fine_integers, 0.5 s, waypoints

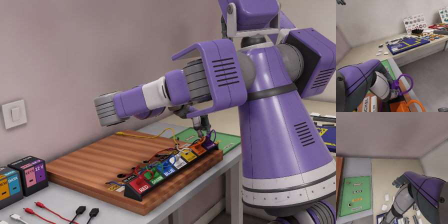R 561 -368 437, -44 18 -88, 83 -29 -47, 96, tips 15 -12 123, 21 106 124, 4 106 125, -13 107 122. L 361 -66 103, -32 -13 -94, -32 95 -3, 7, tips 16 -31 124, 16 -62 126, 7 -45 62, -10 -43 56. Base. Camera -771 824 645, 80 -52 -29, -55 -83 -5
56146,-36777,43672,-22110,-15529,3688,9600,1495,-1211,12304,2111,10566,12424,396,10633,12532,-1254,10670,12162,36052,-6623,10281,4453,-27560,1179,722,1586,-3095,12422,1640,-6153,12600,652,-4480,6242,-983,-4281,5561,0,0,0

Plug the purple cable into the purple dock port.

56162,-36814,43651,-22107,-15529,3688,9600,1492,-1200,12307,2113,10562,12425,393,10631,12533,-1256,10666,12164,36380,-7776,10487,4458,-27563,1163,0,1680,-4515,12013,1825,-4664,12092,645,-4455,6271,-980,-4204,5623,4,0,0
